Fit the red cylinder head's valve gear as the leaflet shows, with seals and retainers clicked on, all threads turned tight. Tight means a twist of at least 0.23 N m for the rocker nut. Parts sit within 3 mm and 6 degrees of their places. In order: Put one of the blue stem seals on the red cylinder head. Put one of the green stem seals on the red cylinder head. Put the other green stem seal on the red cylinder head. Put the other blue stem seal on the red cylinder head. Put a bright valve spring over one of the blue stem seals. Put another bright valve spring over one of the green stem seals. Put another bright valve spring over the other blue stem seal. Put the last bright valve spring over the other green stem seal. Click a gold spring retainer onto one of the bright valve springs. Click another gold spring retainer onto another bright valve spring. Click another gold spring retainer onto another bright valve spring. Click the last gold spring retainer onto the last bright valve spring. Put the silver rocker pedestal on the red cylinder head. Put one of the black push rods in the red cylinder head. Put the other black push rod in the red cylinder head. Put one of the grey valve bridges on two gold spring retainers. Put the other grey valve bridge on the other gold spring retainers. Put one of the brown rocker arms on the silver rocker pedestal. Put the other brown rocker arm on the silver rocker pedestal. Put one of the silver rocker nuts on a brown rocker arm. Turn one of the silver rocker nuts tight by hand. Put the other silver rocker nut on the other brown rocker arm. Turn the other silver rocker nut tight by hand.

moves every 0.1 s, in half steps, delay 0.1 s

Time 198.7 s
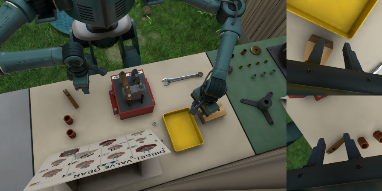C565 R450692348501600500498500400040e374634338 L568710332500600500450500587039e587636403

R428556510500580500500
R429554508499580502500
R433550507499578502500
R439544507500572500500
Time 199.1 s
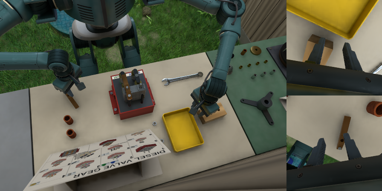C565 R437702349500600500448500414040e363638345 L568710332500600500450500587039e587636403

R452530507500556500500
R472516504500534500500
R487508500500514500500
hold
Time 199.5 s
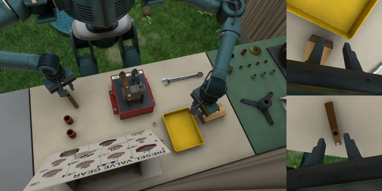C565 R428708350501600500422500437040e353641354 L568710332500600500450500587039e587636403

hold
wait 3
R502498501
hold
hold
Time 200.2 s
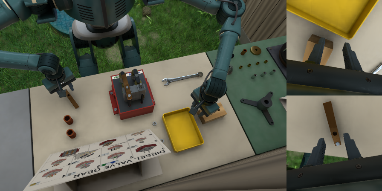C565 R428708350501600500422500438040e353641354 L568710332500600500450500587039e587636403

hold
R501528498501498502500e507504492
R499554498e514512489
R499554498e510520495
R498536499500498500468e504516499
